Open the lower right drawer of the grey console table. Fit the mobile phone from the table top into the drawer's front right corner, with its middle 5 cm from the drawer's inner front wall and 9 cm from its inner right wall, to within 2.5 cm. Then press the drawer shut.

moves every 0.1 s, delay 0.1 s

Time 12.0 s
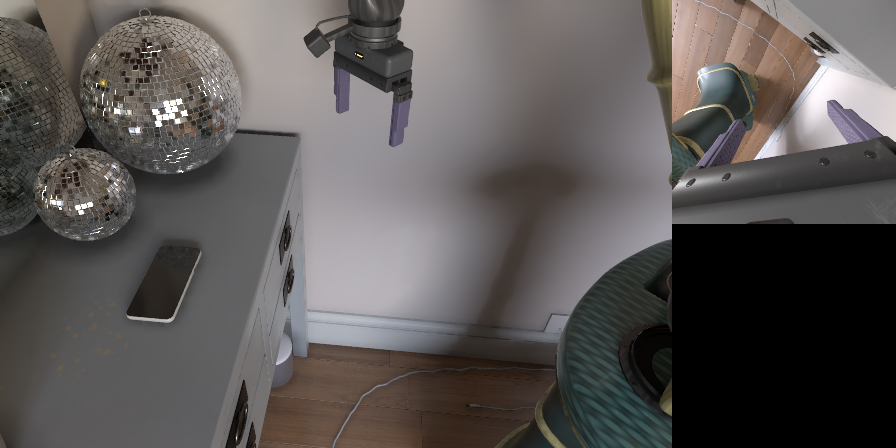C542 R516602417501600500436500577110e567516363

hold
R499507501499502502500
R496519503499504505500
R493532505498506508500
R491542506497509510497
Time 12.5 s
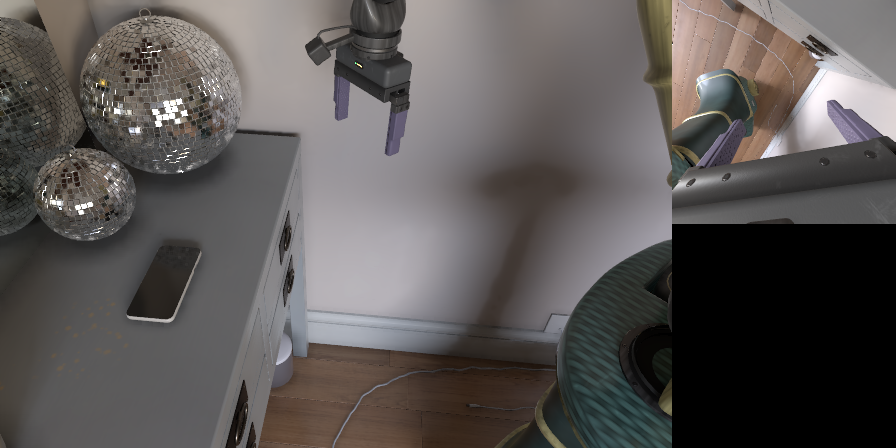C542 R514611418494600498441498581110e566518367

R490548507496510512500
R489550508496511513496
R489550508496511513500
R490550508497511513500
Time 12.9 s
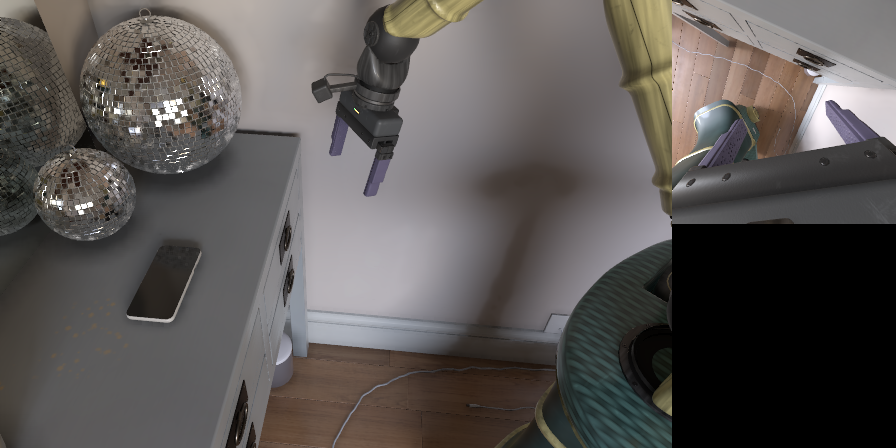C542 R509633421475597495456494589106e565526379

R490550508497511513500
R490550508497511513500
R491542508497509512497
R493530506498507509500
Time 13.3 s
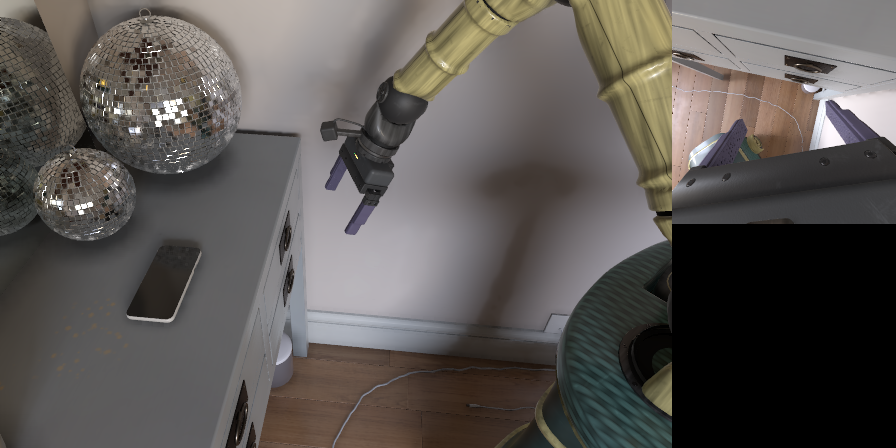C542 R505654424457590495472491595103e569540397

R495524505498506507500
R495523504498505506500e510524521
R495523504498505507500e503523516
R494522503499504506500e499521513
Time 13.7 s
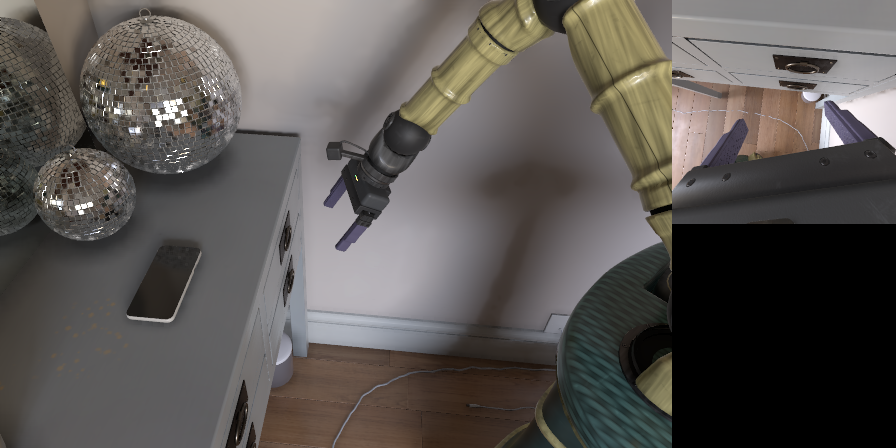C542 R503665426448585496481492598103e573551406

R495522504499504506500e498521512
R496522504498505506500e498521511
R496522505498505506500e500523511
R494526505498506507500e499528512
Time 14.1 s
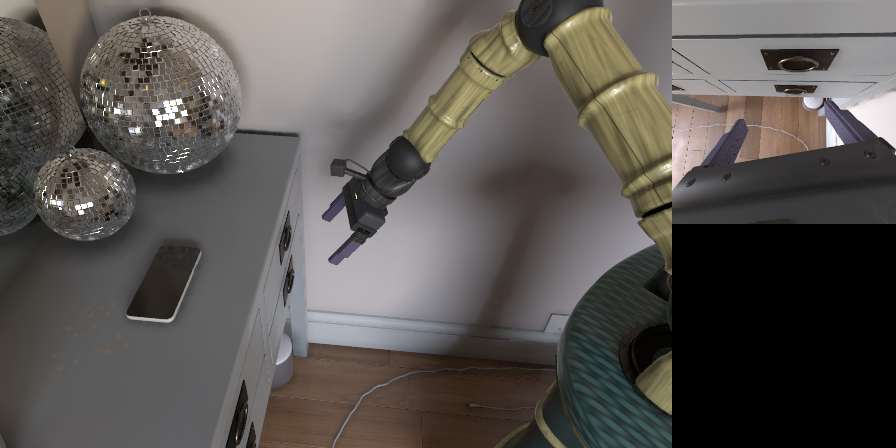C542 R501675428440580498488494599103e572560411

R493532506498507508500e493533511
R493536507498508509497e475533503
R492540508498509511500e461538496
R491539509498509511500e464542495
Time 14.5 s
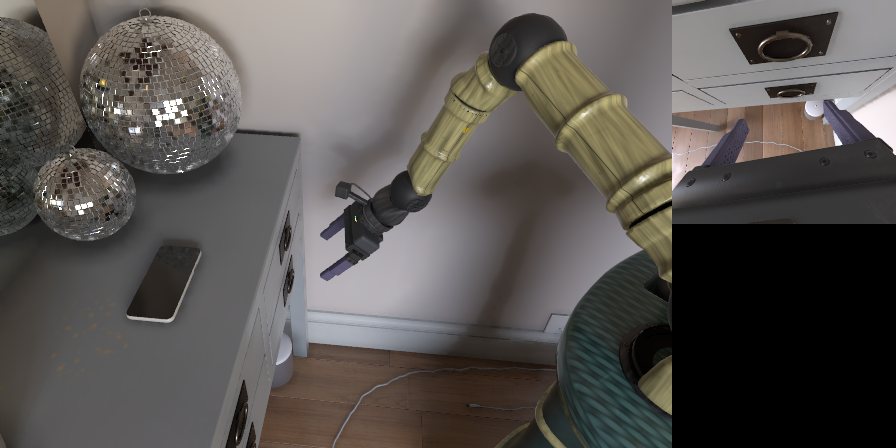C542 R497691430430571503501497600100e562576413

R494533508498508509500e475538496
R496522505498506506500e485527497
R498510502499503503500e492514498
hold
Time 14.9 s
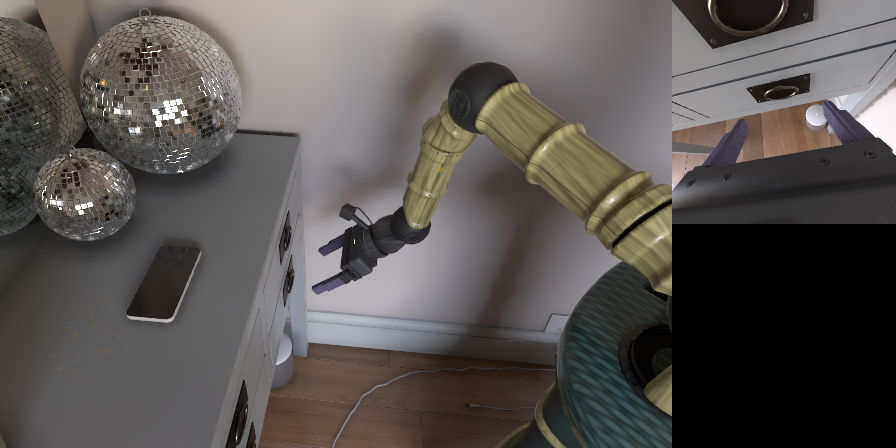C542 R495701433424564507509500600100e555588411

hold
R499501500500500500494
R492505500e490506495
R484511500500500500491e480511489
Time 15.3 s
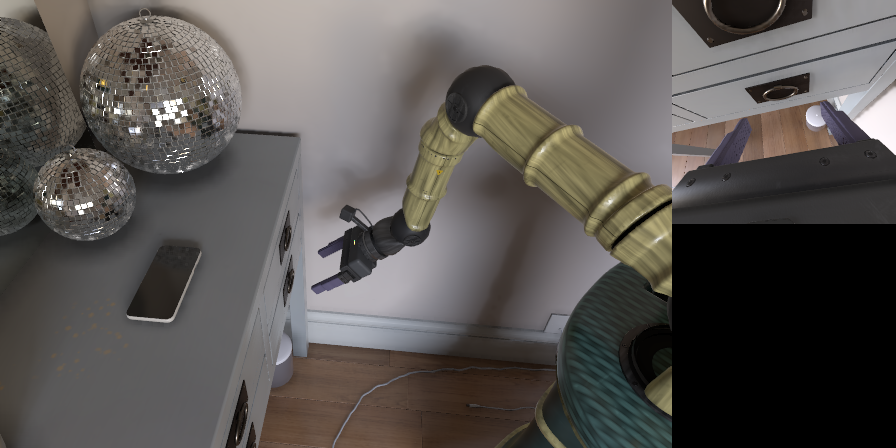C542 R494702433424564507509500600094e553589410

R478515501e471520484
R476517502500500500497e470522481
R480515501e475521483
R485510500e481515486
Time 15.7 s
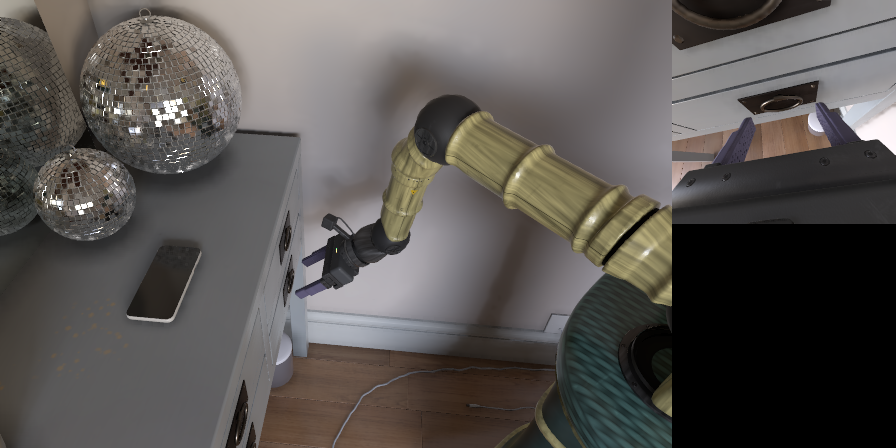C542 R484709433424564507509500600082e541598403

R490506501e489509491
R494505500
hold
hold
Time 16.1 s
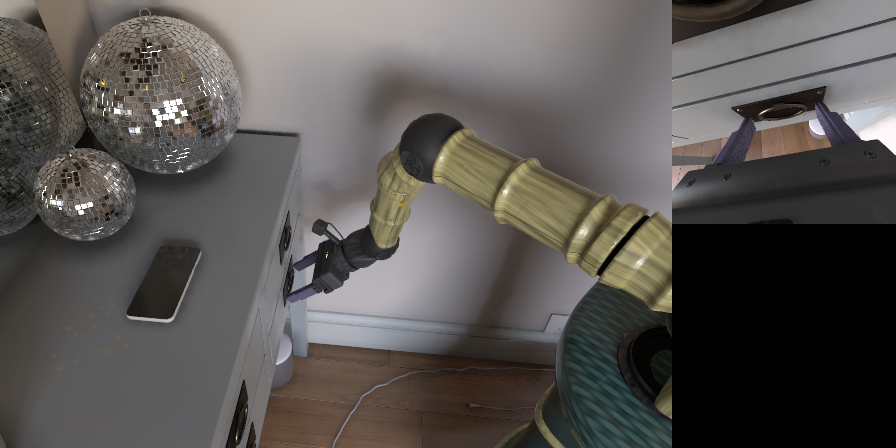C542 R481711433424564507509500600082e538601401

R500500500
R500500500500500500460
R500500500500500500460
R500500500500500500460
R500500501500500500490
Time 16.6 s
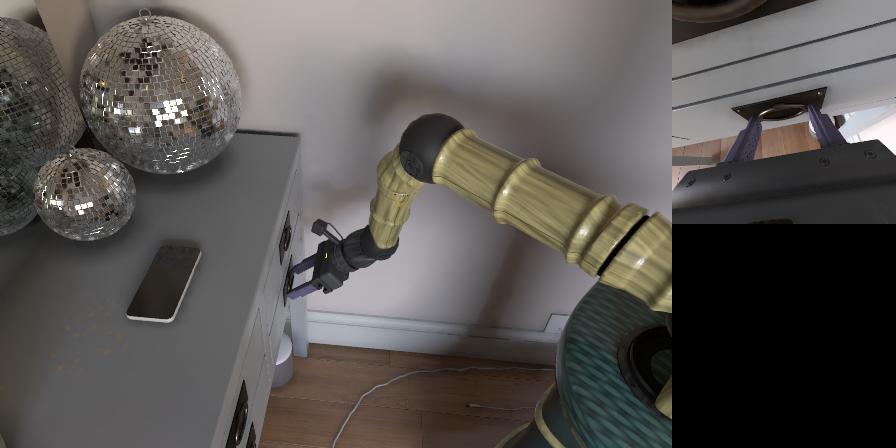C542 R481711433424564507509500600063e538601401

R500500501500500500490
R500500501500500500490
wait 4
R508499500
R516497499
R521492498
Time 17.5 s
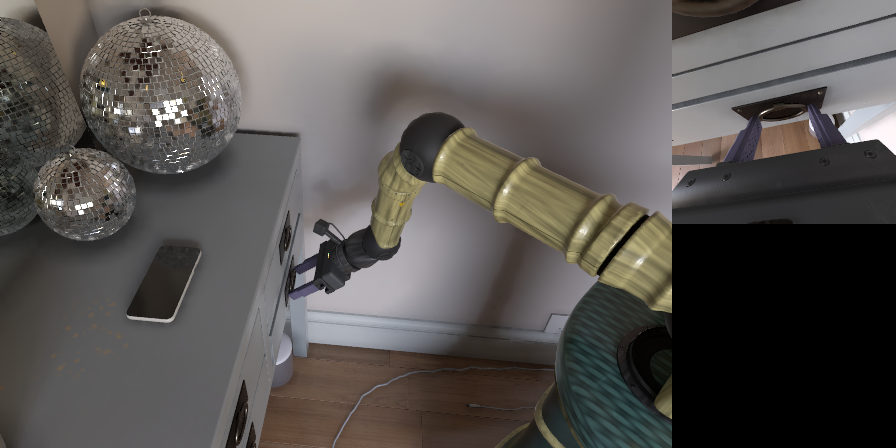C542 R485711433424565507509500600063e539600401

R522487498e502484501
R528486498e499488499
R536488497e499493499
R544498496e502500502
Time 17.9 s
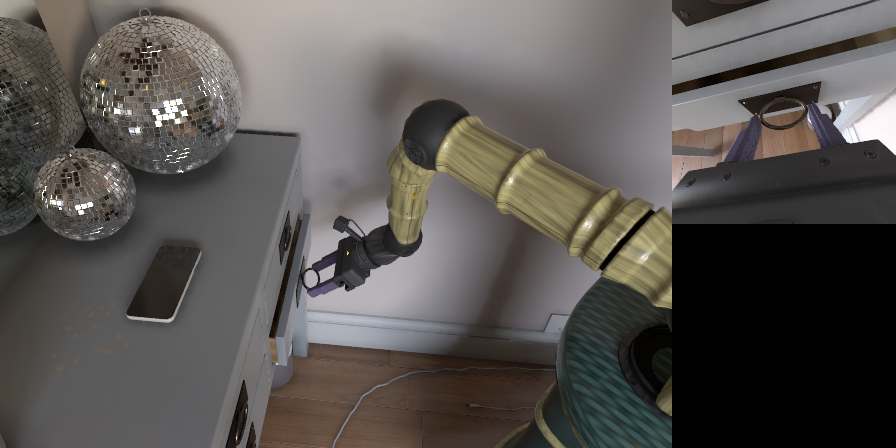C542 R497707432424564507509500600063e539596401

R546501496e502504502
R546501496e502507502
R545502496
R545502496e500512501
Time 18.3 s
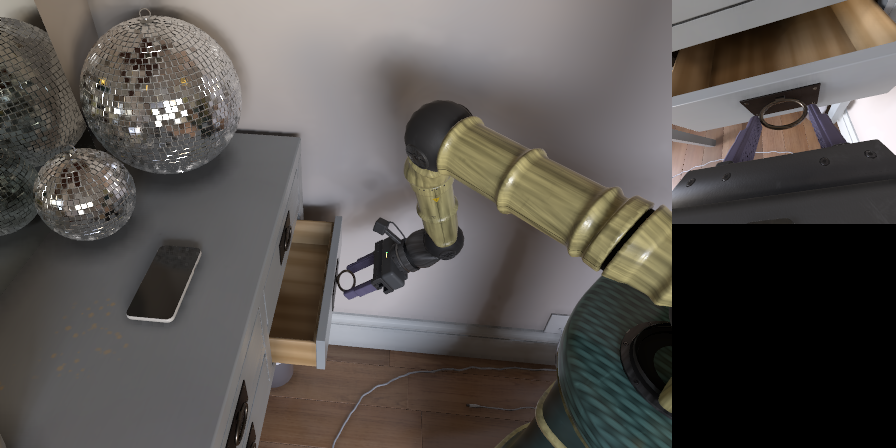C542 R516707430423563507509500600063e541597403

R545503496e495518496
R540502497e502516501
R535502498e503512502
R527502498e501514500
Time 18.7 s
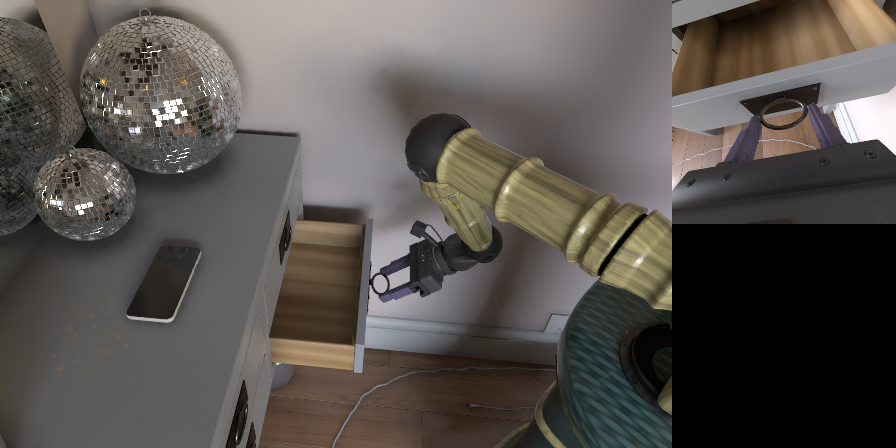C542 R533707428423563507509500600063e541604403

R519502499e501511500
R510502500
hold
R503502501
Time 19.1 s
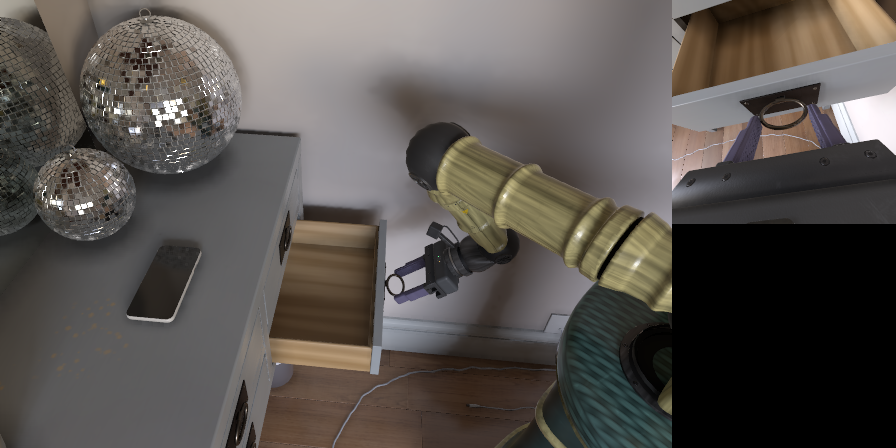C542 R538707428423563507509500600063e541606403

hold
R500500500500500500500
hold
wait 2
R500500500500500500522
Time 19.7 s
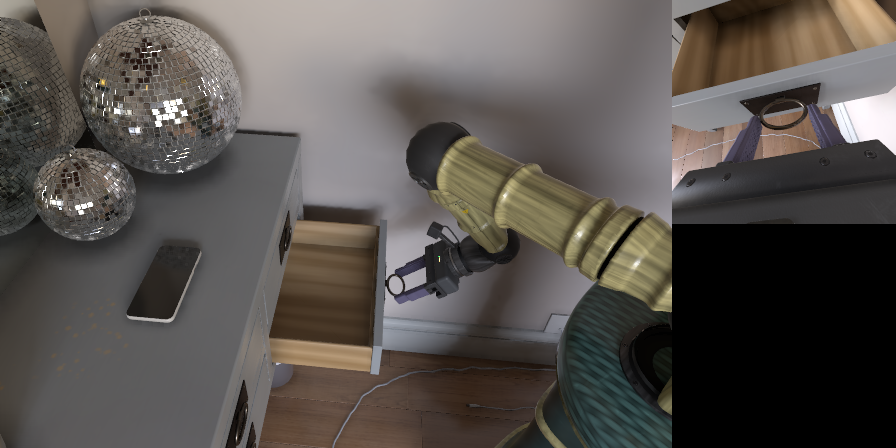C542 R538707428423564507509500600063e541606403

hold
R500500500
hold
hold
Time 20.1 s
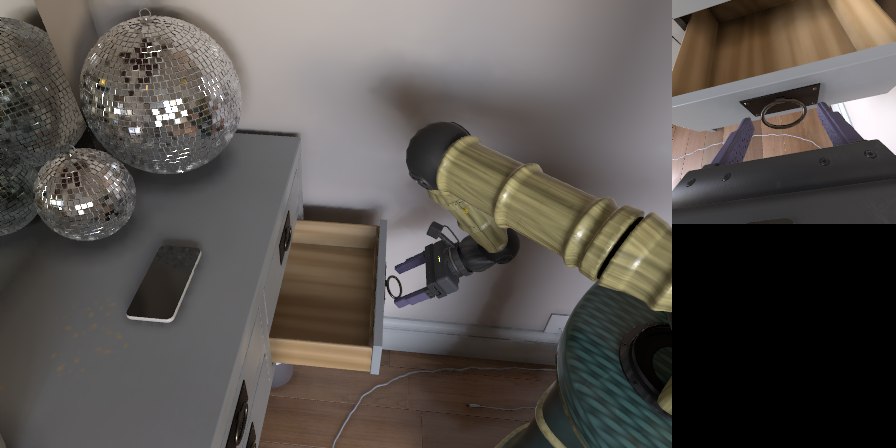C542 R538707428423564507509500600085e541606403

R502493500498502498500
R504484500495505497500
R501472498492509496503
R494464495489512495500
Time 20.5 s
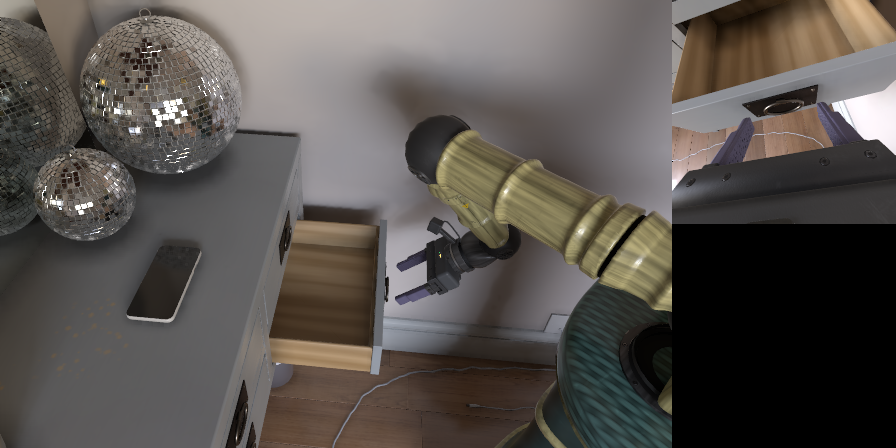C542 R539702428426566508515505599087e540597402

R483460492490513494500
R474462491491514494500
R468463489492514494500
R466464488493514493504
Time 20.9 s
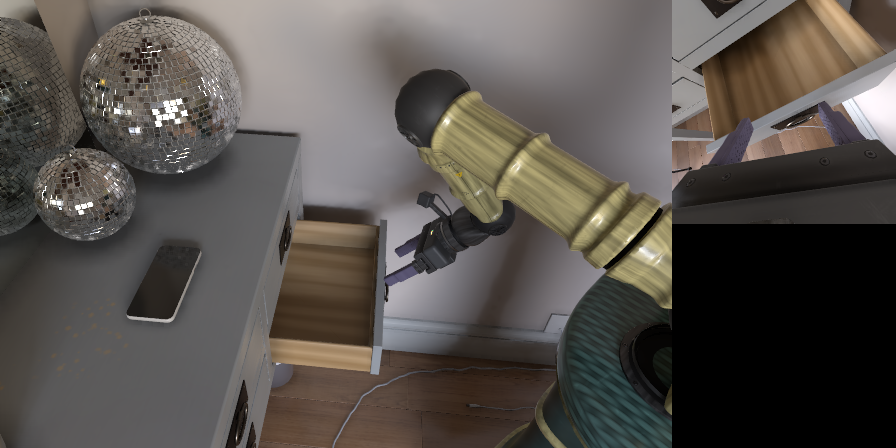C542 R530685424434574512536517592088e531574389

R465465488493514493500
R464464487493514494500
R464465487493513493500
R463465487493513493503
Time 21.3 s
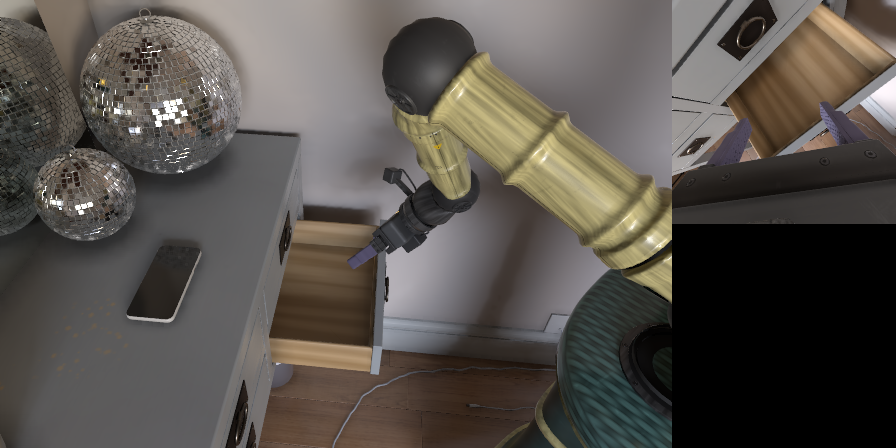C542 R515669419445582517557521580092e528552369

R463466486493514493500
R464469485493515493500e517464476
R469475487494513494500e520471491
R474480491496510496500
